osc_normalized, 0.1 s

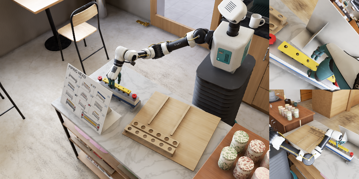R 541 -529 938, 1 -2 -100, 100 0 1, 39, tips 15 20 124, 23 73 125, 7 74 126, -10 40 62, -22 40 55. Base. Camera 1404 339 2160, -53 -44 -73, -59 81 -6

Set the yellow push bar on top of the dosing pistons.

[0.002, 0.000, 0.031, 0.000, 0.000, 0.000, 0.20, 0.000, 0.000, 0.000, 0.000, 0.000, 0.000, 0.000, 0.000, 0.000, 0.000, 0.000, 0.000, -0.002, -0.002, 0.011, 0.000, 0.000, 0.000]
